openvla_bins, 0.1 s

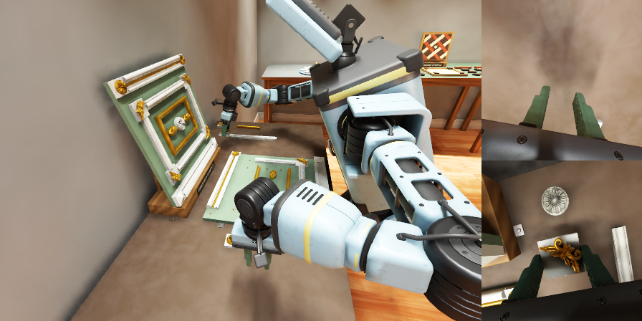R -79 -153 1223, -17 80 58, 23 -54 81, 53. L 43 251 576, 5 84 54, -97 -8 21, 34. Base. Camera 623, -5 -84 -54

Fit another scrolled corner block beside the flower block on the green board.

140 138 113 128 128 128 99 128 128 128 128 128 128 79 128 128 128
